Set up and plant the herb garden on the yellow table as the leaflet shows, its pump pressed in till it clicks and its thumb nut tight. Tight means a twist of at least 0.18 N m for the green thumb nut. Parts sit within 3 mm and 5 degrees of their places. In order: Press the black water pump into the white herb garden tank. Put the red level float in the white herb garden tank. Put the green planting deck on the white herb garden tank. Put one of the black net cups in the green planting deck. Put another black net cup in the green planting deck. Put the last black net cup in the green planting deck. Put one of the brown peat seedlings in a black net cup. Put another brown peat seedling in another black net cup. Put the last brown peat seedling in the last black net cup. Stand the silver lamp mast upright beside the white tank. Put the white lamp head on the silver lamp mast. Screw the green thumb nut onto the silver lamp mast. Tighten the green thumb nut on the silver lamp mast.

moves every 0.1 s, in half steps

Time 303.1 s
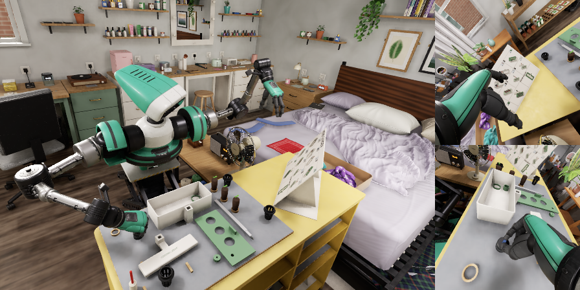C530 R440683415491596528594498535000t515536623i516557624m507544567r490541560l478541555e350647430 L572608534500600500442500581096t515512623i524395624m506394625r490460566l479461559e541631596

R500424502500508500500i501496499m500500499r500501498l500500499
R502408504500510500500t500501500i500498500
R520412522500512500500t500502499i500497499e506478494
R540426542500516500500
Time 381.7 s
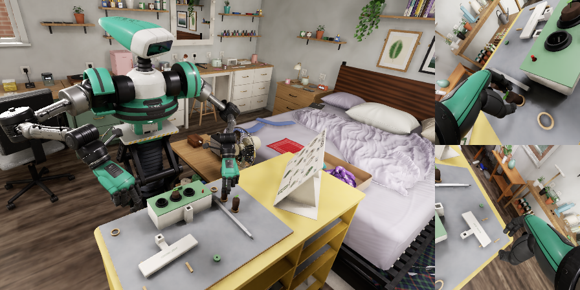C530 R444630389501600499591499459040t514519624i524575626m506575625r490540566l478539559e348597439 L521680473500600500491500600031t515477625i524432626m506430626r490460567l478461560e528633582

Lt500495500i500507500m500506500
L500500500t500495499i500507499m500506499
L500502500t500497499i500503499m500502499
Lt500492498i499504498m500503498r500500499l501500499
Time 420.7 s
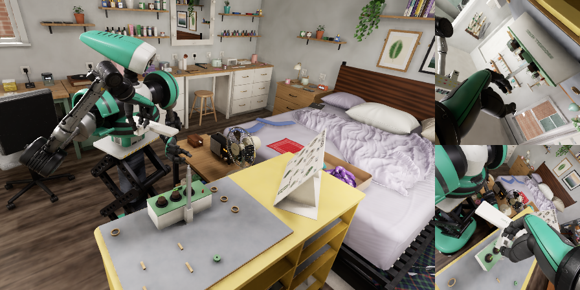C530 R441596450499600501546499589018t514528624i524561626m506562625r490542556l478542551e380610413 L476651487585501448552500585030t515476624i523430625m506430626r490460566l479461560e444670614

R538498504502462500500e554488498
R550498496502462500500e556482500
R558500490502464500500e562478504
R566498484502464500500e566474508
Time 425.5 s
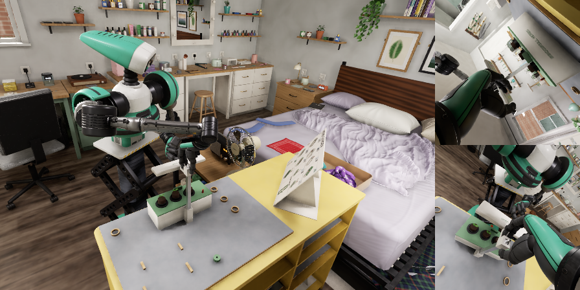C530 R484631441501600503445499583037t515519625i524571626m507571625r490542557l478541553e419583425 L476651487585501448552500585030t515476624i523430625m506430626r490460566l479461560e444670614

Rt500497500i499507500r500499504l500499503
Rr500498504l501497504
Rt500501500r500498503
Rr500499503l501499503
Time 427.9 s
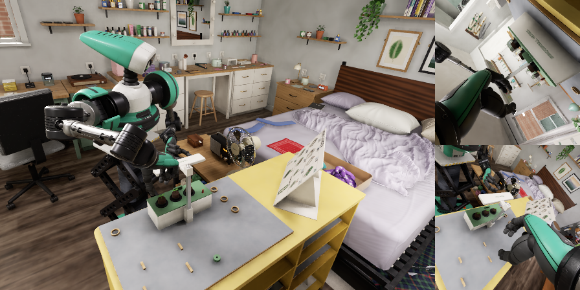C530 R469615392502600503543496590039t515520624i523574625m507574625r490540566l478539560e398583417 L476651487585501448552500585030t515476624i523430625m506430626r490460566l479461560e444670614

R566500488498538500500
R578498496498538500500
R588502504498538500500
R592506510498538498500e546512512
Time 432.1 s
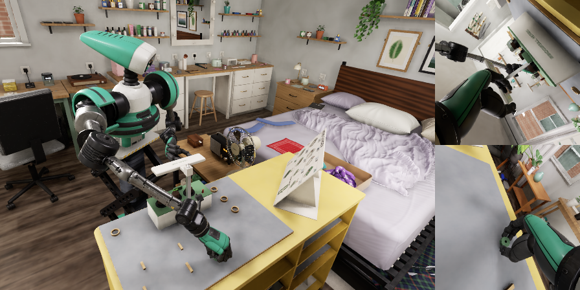C530 R514688394502600499599498484017t515529624i524561625m506562625r490540562l479539556e416607421 L476651487585501448552500585030t515476624i523430625m506430626r490460566l479461560e444670614

R500420500500486500500r500500497l500500498
R498404502502480500500r500500497l501501498
R498396500502480500500e482466492
R500396500500480500500r500501497l500501498e490464496
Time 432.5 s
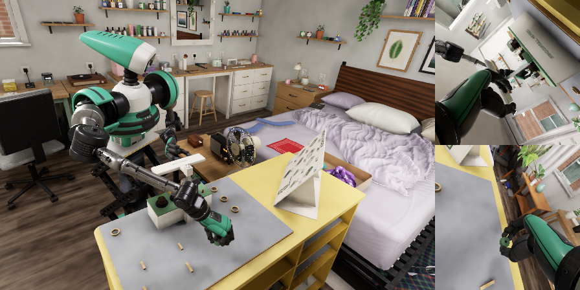C530 R514668394502600499600498498017t515529624i524561625m506562625r490540559l479540553e412600418 L476651487585501448552500585030t515476624i523430625m506430626r490460566l479461560e444670614

R502396502500478502500e492468502
R500396502500478502500e500474502
R496396506500476500500t502517495r500501499l500501498e502470502
R492398512502474500500
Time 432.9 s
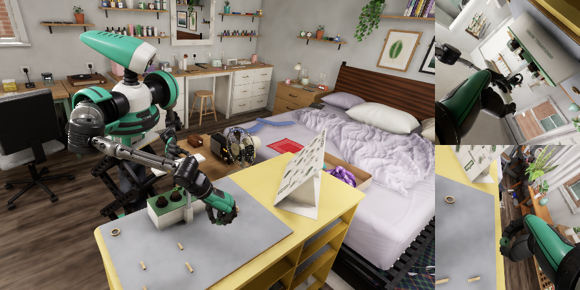C530 R513645395502600499599498515017t515529624i524561625m506562625r490541557l478541551e410593419 L476651487585501448552500585030t515476624i523430625m506430626r490460566l479461560e444670614

R486400522502472502500
R478406532500470502500r499501499
R470420548500468500500
R460436562502466502500e468474496
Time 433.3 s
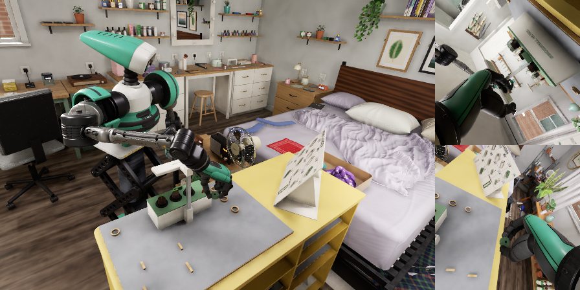C530 R508626404502600499593498538017t515529624i524561625m506562625r490542556l478542551e407588418 L476651487585501448552500585030t515476624i523430625m506430626r490460566l479461560e444670614

R452456574502464502500e458478494
R448474582500466502500
R446490586500468502500
R444498588502468502500
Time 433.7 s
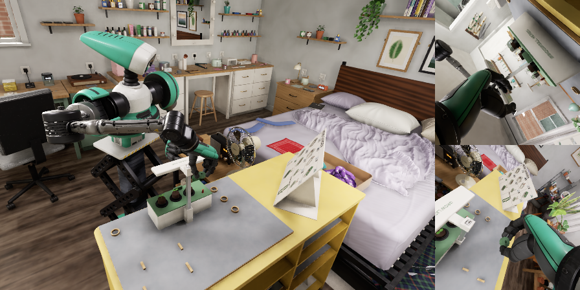C530 R496621421502600498580500560017t515529624i524561625m506562625r490542556l478542551e397585416 L476651487585501448552500585030t515476624i523430625m506430626r490460566l479461560e444670614

R444502588502470502500
R446502584502472502500e464504494
R456502570502476502500e472498498
R468502552502482502500
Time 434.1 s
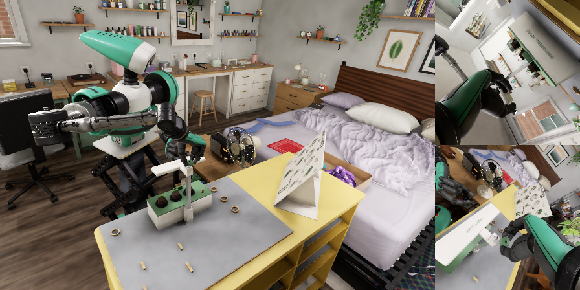C530 R485621437502600498567500574017t515529624i524561625m506562625r490542556l478542551e389586415 L476652487585501448552500585030t515476624i523430625m506430626r490460566l479461560e444670614

R482504528502490502500
R496498508
hold
hold
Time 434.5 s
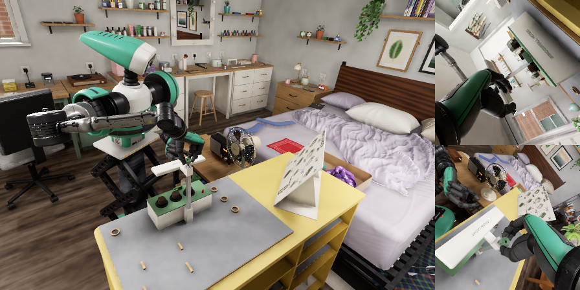C530 R484622439502600499565500576017t515529624i524561625m506562625r490542556l478542551e388586415 L476651487585501448552500585030t515476624i523430625m506430626r490460566l479461560e444670614

R500506504502500500500
R502514506504500498500
R502514504
R500512502
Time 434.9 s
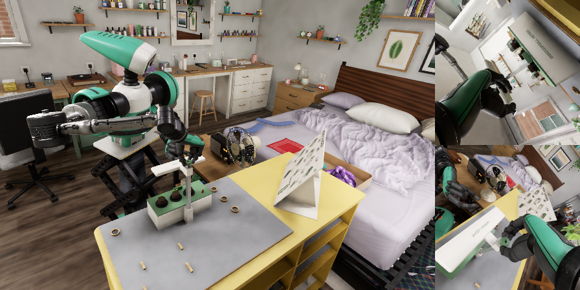C530 R485624440502600500565498576017t515529624i524561625m506562625r490542556l478542551e388587415 L476651487585501448552500585030t515476624i523430625m506430626r490460566l479461560e444670614

R500512500
R500510500
hold
hold
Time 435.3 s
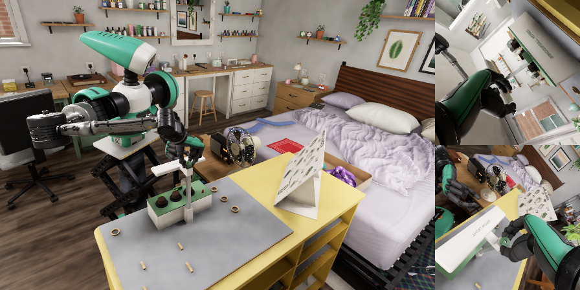C530 R485625440503600500565498576017t515529624i524561625m506562625r490542556l478542551e388588414 L476651487585501448552500585030t515476624i523430625m506430626r490460566l479461560e444670614

R498502500500514500500
R498502500500532500500
R496502500500552500500
R496504500500568500500e458494502
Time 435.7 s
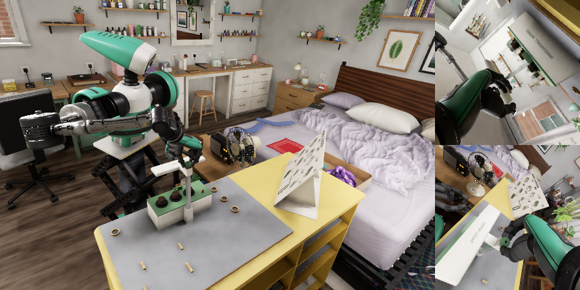C530 R484625440502600500584498554017t515529624i524561625m506562625r490542556l478542551e383588414 L476651487585501448552500585030t515476624i523430625m506430626r490460566l479461560e444670614

R496504500500582500500
R498504500500592500500
R498504502502596500500
R498504502502598500500e510470508
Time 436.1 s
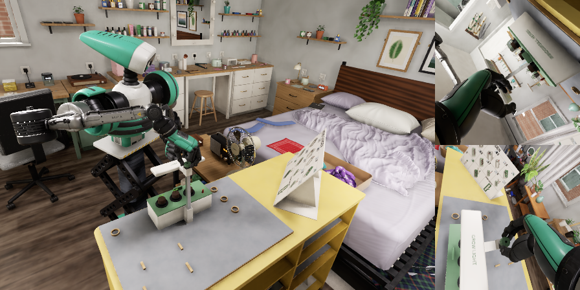C530 R484625440502600500600498499017t514529624i524561625m506562625r490542556l478542551e377586415 L476651487585501448552500585030t515476624i523430625m506430626r490460566l479461560e444670614

R500504504500600500500
R500502504498602500500
R502502504500602500500e574444522
R502502504500602500500
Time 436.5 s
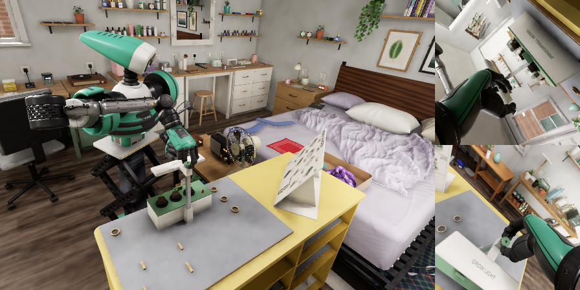C530 R484626440503600501566498425017t514529624i524561625m506562625r490542556l478542551e387576418 L476651487585501448552500585030t515476624i523430625m506430626r490460566l479461560e444670614

R502502502500602502500e594448538
R502502502500602502500
R502502502500602502500t504517495i498493498m499490495r500501500e592470546
R502502502500602502500
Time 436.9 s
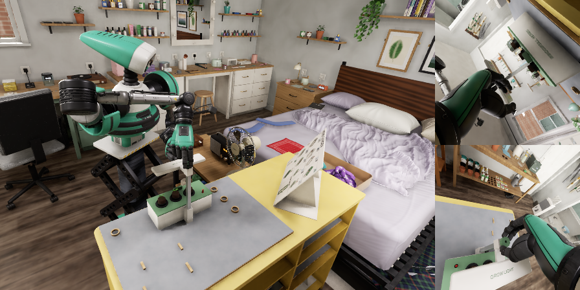C530 R484626441503600501496501400017t515529624i524561625m506561625r490543556l478542551e406567427 L476652487585501448552500585030t515476624i523430625m506430626r490460566l479461560e444670614

R502502502500602502500e576480550
R502502500500600500500e566482550
R500502500500588500500m500491497e552484546
R500502500500574502500
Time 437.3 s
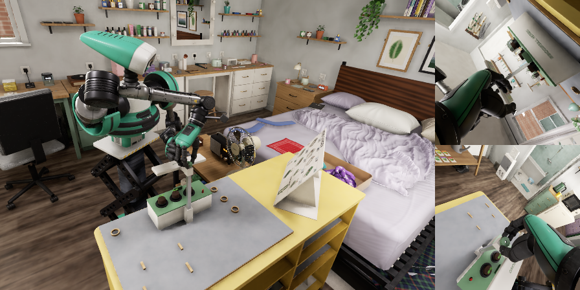C530 R485626441503600500434502425017t516529624i523561625m506561625r490543556l478542551e420564437 L476651488585501448552500585030t515476624i523430625m506430626r490460566l479461560e444670614

R500500498500556502500e528502520
R500502498500540500500e516496516
R498502500500524500500
hold
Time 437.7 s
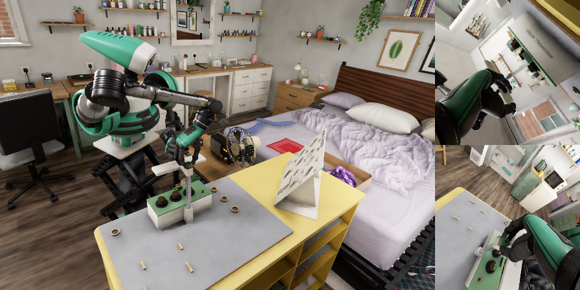C530 R485627441502600499417502445017t516529624i523561625m506561625r490543556l478542551e424563440 L476651487585501448552500585030t515476624i523430625m506430626r490460566l479461560e444670614

hold
hold
R500502498502498500500t501510497i499495499m500495498
Rt500502500i500499500m500499500
R500502500500496500500t500499500i500501500m500501500
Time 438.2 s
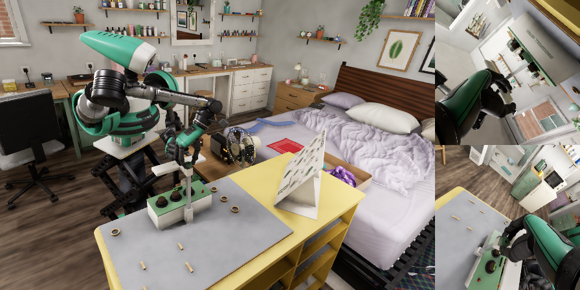C530 R484627441502600500417502445018t516528624i523562625m506562625r490543556l478542551e424564440 L476651487585501448552500585030t515476624i523430625m506430626r490460566l479461560e444670614

R502502500500494500500t500499500i500502500m500502500
R502502502502482500500t500499500i500502500m500502500
R500500502504466500500t500498500i500503500m500503500
R500498502502448500500t500493500i500508500m500509500r500499502l500499502e476486492
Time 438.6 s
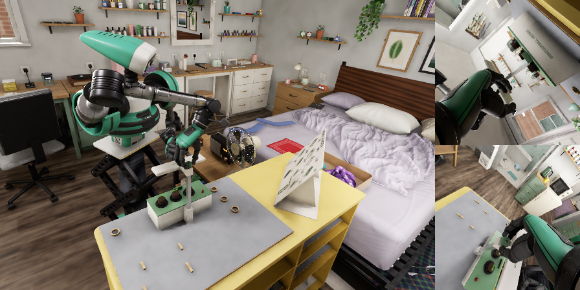C530 R485627441502600501423502437022t516527624i523564625m506564625r490543556l478542551e422563439 L476651487585501448552500585030t515476624i523430625m506430626r490460566l479461560e444670614

R500500504502432500500r500498504l500499503
R498500504500418500500t500497500r500498507l501498506
R496500502500408498500l500499504e438490472
R496498502500402498500t499501500i500501500
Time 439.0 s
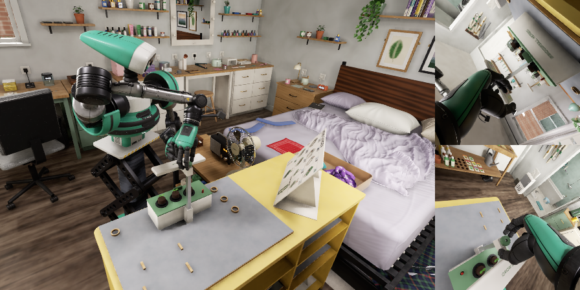C530 R485627442502600502476503403035t516521624i523571625m506572625r490541562l478540556e413560434 L476651487585501448552500585030t515476624i523430625m506430626r490460566l479461560e444670614

R498498500500400498500r500500502l500500502
R498498500500400498500r500500502
R498500500502400498500e412552444
R498500498502400498500r500500502l501500502
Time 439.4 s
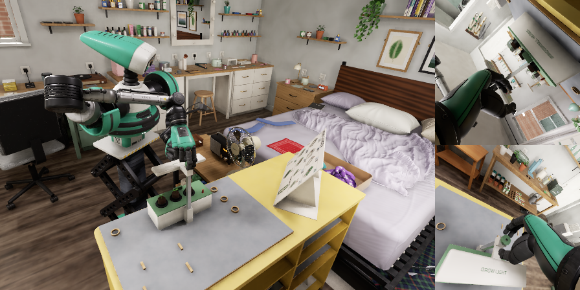C530 R484626442501600502549501413035t515522624i523572625m506572625r490541565l478540558e395567424 L476651487585501448552500585030t515476624i523430625m506430626r490460566l479461560e444670614

R498500496500400498500r500499501
R498502498500402498500
R498502498502402498500e440556480
R500502496502402498500
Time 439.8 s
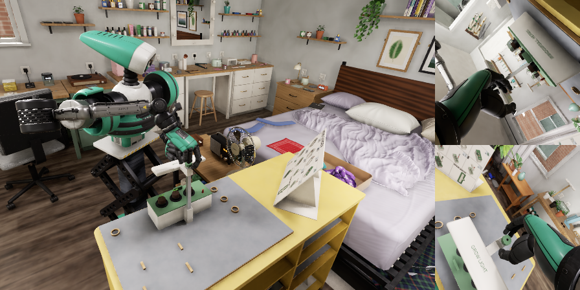C530 R484626441501600501595499470035t515522624i523572625m506572625r490540566l479540559e380580417 L476651487585501448552500585030t515476624i523430625m506430626r490460566l479461560e444670614

R502500494502404498500
R502500494504404498500
R502500496504404498500
R502500496502404498500
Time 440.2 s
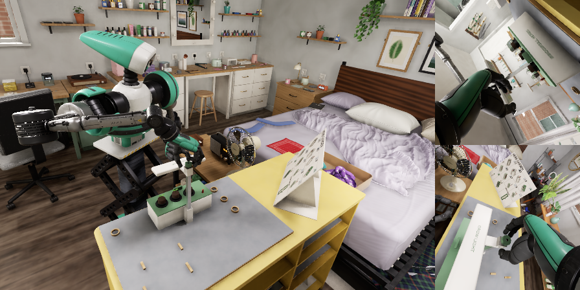C530 R484626440502600501595498532035t515522624i523572625m506572625r490540566l479540559e379586415 L476651487585501448552500585030t515476624i523430625m506430626r490460566l479461560e444670614

R502500498502402500500
R504500500502400500500
R504500502502400500500
R504500502502400500500e596496516
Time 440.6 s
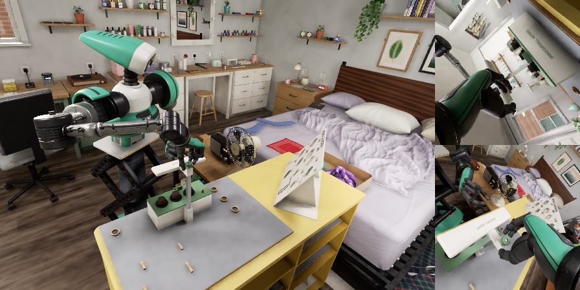C530 R484626439502600501541498591035t515522624i523572625m506572625r490540566l479540559e394588415 L476651487585501448552500585030t515476624i523430625m506430626r490460566l479461560e444670614

R504500502502400500500t500502500i500499500m500498500
R502498504502412500500t500505500i500495500m500495500
R500500504500428502500
R500500504498446502500t500504500i500495500m500495500e552496520
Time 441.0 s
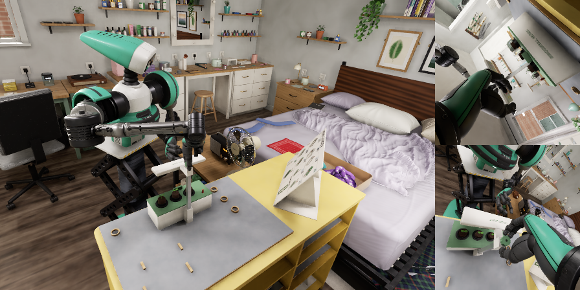C530 R485626440503600502483498598030t515524624i523569625m506569625r490540566l479540559e411588420 L476651487585501448552500585030t515476624i523430625m506430626r490460566l479461560e444670614

R500500504500460502500t500504500i500495500m500495500
R500498502500478502500t500504500i500495500m500495500
Rt500504500i500495500m501495500
Rt500499500i501500500m501495500
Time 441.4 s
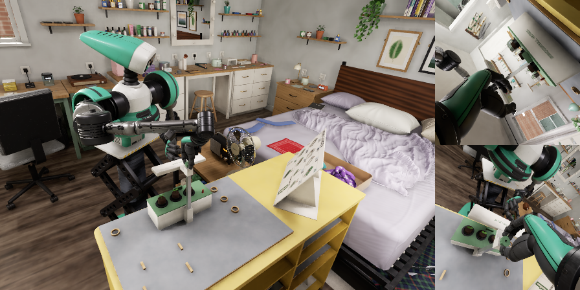C530 R485627441502600502459499591020t515528625i523564626m506563625r490540566l479540559e416588422 L476651487585501448552500585030t515476624i523430625m506430626r490460566l479461560e444670614

R498500498500504500500t500501500i500498500m500499500
R500500498500516500500t500508498i500496499m500498499r500500499
R500500498500530500500t501513497i499494498m499497498r500500497l500500497
R500500498500546500500t501510497i499495498e460496484 Le500502500
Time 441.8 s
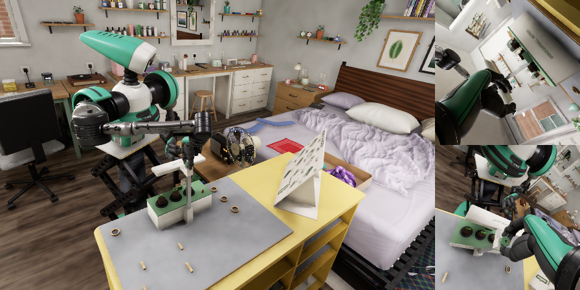C530 R485627440502600502470499595018t514529624i524563626m506562625r490540565l479540559e414588421 L476651487585501448552500585030t515476624i523430625m506430626r490460566l479461560e444670614

R500500496500564500500t502510497i499495498m500496498r500500497l501500497
R498500496500580502500t503511497i499494498m500495498r500500497l501501498
R498500496500592502500t503512497i499493498l501501498e412498478
R496498498502600500500t503514497i499492498m500494498r500500497l500500498
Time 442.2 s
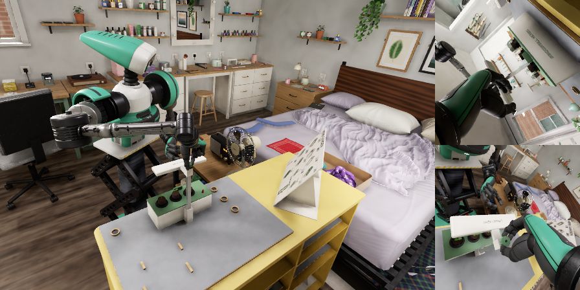C530 R485626439501600501517499599017t514530624i524563625m506562625r490540562l479540556e399588416 L476651487585501448552500585030t515476624i523430625m506430626r490460566l479461560e444670614

R496498498502602500500r500501497l500500498
R496500500500600500500l500500498e416498494
R496500502500600500500t504513496r500501497l500501498
R498500504500600500500
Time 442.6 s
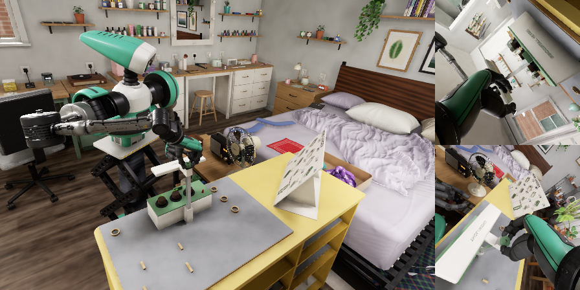C530 R484626439501600502585498553017t514530624i525563625m507562625r490541558l479541553e382587414 L476651487585500448552500585030t515476624i523430625m506430626r490460566l479461560e444670614

R498500504500598500500e466486506
R500500504500596502500r500501499l500501499
R500500504500596502500
R500500504498598502500e528460510
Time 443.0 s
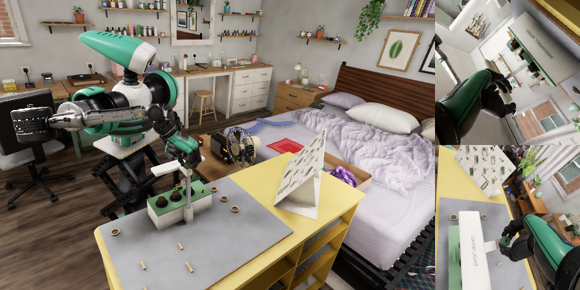C530 R484626440501600503600499492017t515530624i525563625m507562625r490541557l478542552e378584416 L476651487585501448552500585030t515476624i523430625m506430626r490460566l479461560e444670614

R500498504498600502500r499502499
R502498504498602502500e568438524
R502498504498602502500
R502498502498602504500
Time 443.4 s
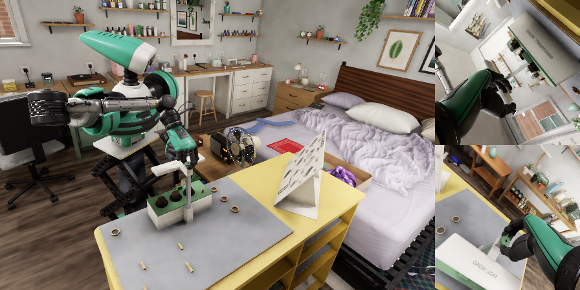C530 R484626440503600503568501427017t515530624i525563625m507562625r490543556l478542551e391572420 L476651487585501448552500585030t515476624i523430625m506430626r490460566l479461560e444670614

R502498502498600504500e594454544
R502498502498600504500
R502498502498602504500
R502498502498602504500e584492544
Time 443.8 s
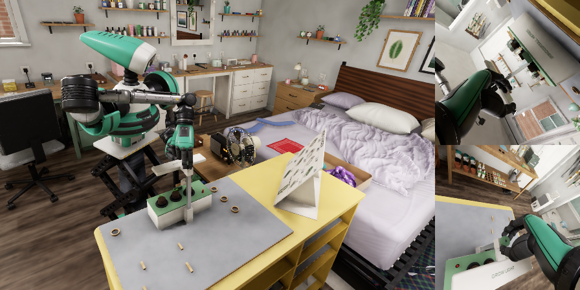C530 R485627441503600503491503400017t515530624i525563625m507561625r489543556l478542551e409566429 L476651487585501448552500585030t515476624i523430625m506430626r490460566l479461560e444670614

R502498502498600504500e572488548
R502498502500590502500e556488544
R502498500500576502500
R500498498500558502500e530502522
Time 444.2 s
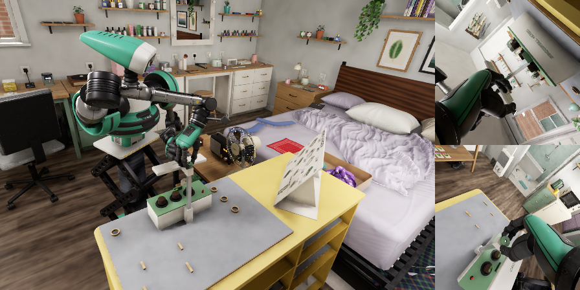C530 R485627441502600502435503424017t515530624i525563625m507562625r489543556l478542551e422564437 L476651487585501448552500585030t515476624i523430625m506430626r490460566l479461560e444670614

R498498498500542502500e518492522
R498498500500526500500
hold
Rt504514496
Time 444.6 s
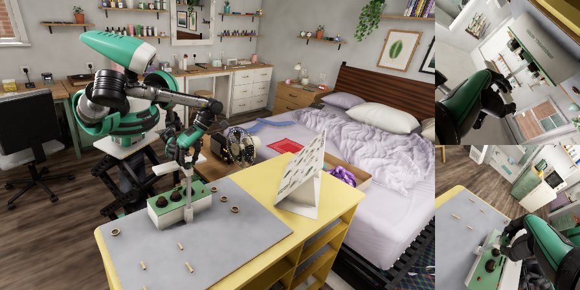C530 R485627441502600502417502444017t515530624i525563625m507562625r489543556l478542551e424564440 L476651487585501448552500585030t515476624i523430625m506430626r490460566l479461560e444670614

R500498500
Rt504513497i498492498
Rt501506499i499496499m500498499
R500498500500498500500t499500500i500500499m500501500
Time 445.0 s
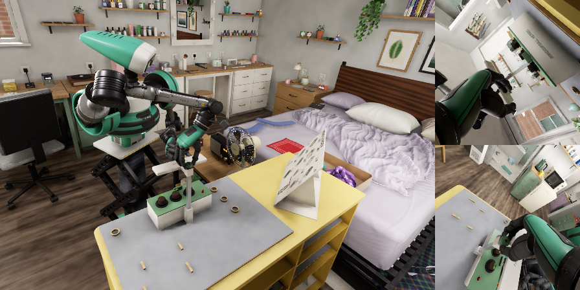C530 R485627441502600502417503444017t516530624i525563626m507561625r489543556l478542551e424564440 L476651487585501448552500585030t515476624i523430625m506430626r490460566l479461560e444670614

R500498500500496500500t499499500i500501500
Rt499499500i500502500m500502500
R500498502500488500500t500498500i500502500m500502500
R500500502500472500500t500497500i500503500m500504500
